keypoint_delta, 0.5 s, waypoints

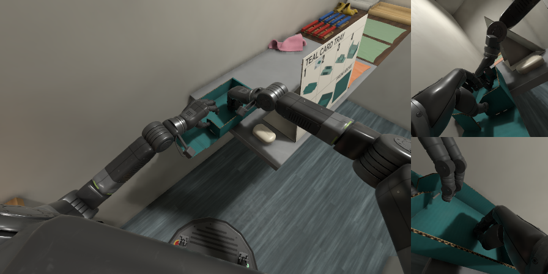R 101 521 502, -14 97 21, -57 -25 78, 0, tips 10 44 119, 21 49 125, 3 52 125, -13 51 122, -27 53 109. L 15 473 407, 48 74 47, -53 67 -52, 38, tips 15 -19 125, 21 -72 125, 4 -73 125, -12 -73 122, -28 -75 109. Base. Head 14 52. Camera 1336, -1 83 56, 100 2 0

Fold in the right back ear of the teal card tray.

R500508499502500497502501497t499500500i501500500m500500501r500501500l500500500 L540500512497498507489504506t499498499i500500500m500501500r500501500l500500500 B500500500 E501500
